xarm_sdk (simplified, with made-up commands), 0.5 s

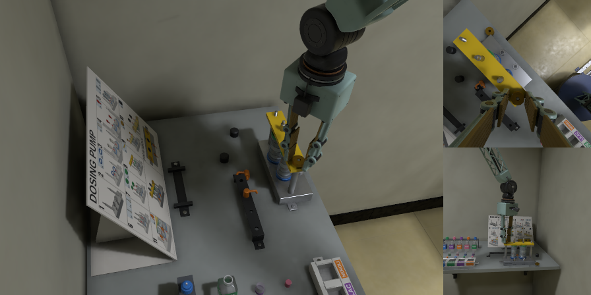R 312 -635 168, 0 0 -100, -63 78 0, 37. Base. Camera 658 -42 885, -18 -66 -73, -98 22 4
arm.set_servo_cartesian([311.7, -635.2, 168.2, 179.9, 0.0, -141.0])
arm.set_gripper_position(178)
base.move(0.0, 0.0, 0.0)

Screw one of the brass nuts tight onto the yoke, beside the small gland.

arm.set_servo_cartesian([311.4, -634.4, 168.2, 179.9, 0.0, -101.7])
base.move(-0.1, 0.0, 0.0)
